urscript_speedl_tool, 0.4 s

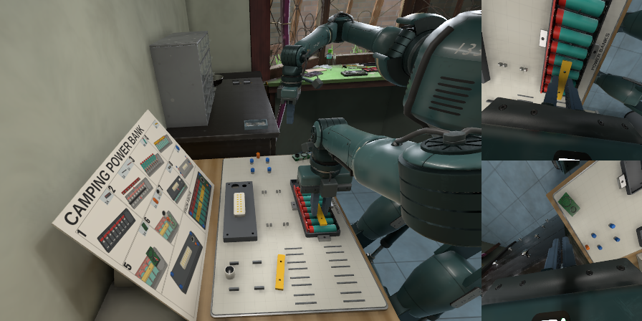R 153 362 856, 0 100 0, -32 0 -95, 6. L 169 448 488, 0 100 2, 100 0 2, 15. Base. Camera 499, -3 52 85, 100 5 0

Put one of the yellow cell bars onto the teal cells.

speedl(in_tool([0.000, 0.000, 0.000, 0.00, 0.00, 0.00]), a=5) # right
rq_move(237) # right
speedl(in_tool([0.001, -0.001, 0.023, 0.00, 0.00, 0.00]), a=5) # left
rq_move(255) # left
set_base([0.000, 0.000, 0.000])
